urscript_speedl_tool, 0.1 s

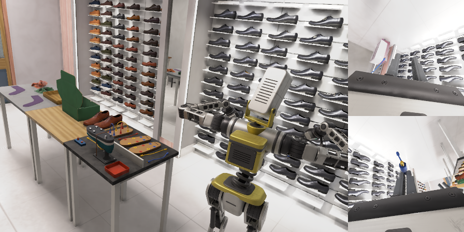R 869 652 1442, -26 78 56, -90 0 -43, 5. L 532 678 1677, 61 79 -5, 9 0 100, 29. Base. Camera 944, 3 36 93, 100 -10 0

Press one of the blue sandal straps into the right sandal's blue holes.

speedl(in_tool([0.000, 0.000, 0.000, 0.00, 0.00, 0.00]), a=5) # right
rq_move(255) # right
speedl(in_tool([0.000, 0.000, 0.000, 0.00, 0.00, 0.00]), a=5) # left
rq_move(188) # left
set_base([0.286, 0.005, 0.41])
